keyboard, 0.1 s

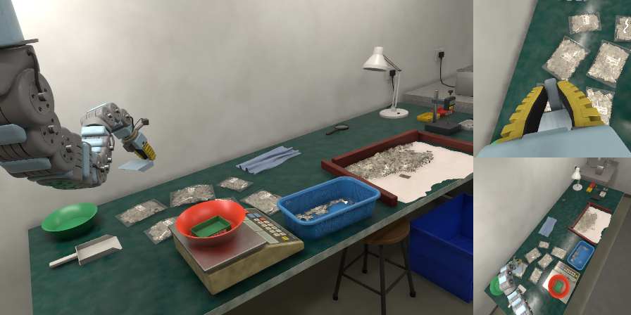R -427 514 1384, 26 87 42, 86 -1 -50, 18. Base. Camera 1503, -5 37 93, 99 13 0

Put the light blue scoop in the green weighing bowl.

> f10 x6
